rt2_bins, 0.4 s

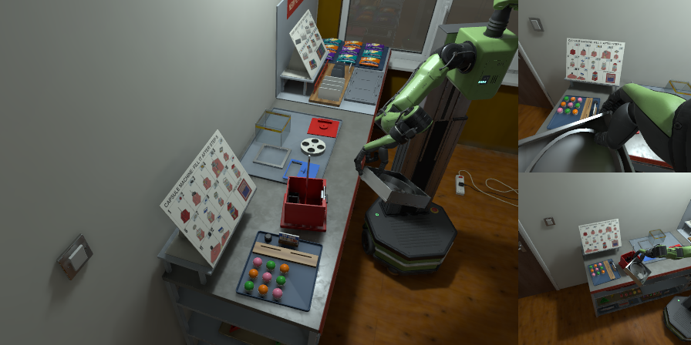R 517 -583 379, 45 -19 -87, -54 -84 -9, 36, tips 15 23 124, 24 73 125, 6 74 125, -10 43 55. Base. Camera 1389 -1002 1210, -74 4 -67, 8 100 -2

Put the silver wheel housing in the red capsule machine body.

0 125 108 124 154 151 128 201 128 128 128 128 128 128 128 128 128 128 128 128 128 128 128
